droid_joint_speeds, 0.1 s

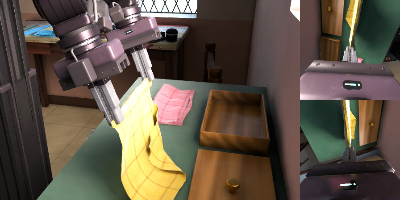R joints 66 81 -116 130 -26 -44 24, 329 -274 178, 37 0 -93, 93 -1 37, 2. L joints 14 19 -67 110 -22 -81 5, 332 -65 177, 36 -14 -92, -93 -7 -36, 2. Torso joints 931. Base. Camera 514 -738 428, -23 88 -41, 97 25 -1

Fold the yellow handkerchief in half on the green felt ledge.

[0.25, 0.22, 0.34, 0.25, -0.25, -0.04, 0.01, 0.96, 0.39, 0.14, -0.06, 0.30, 0.12, -0.01, 0.09, 1.00, 0.000, 0.000, 0.000, 0.00]
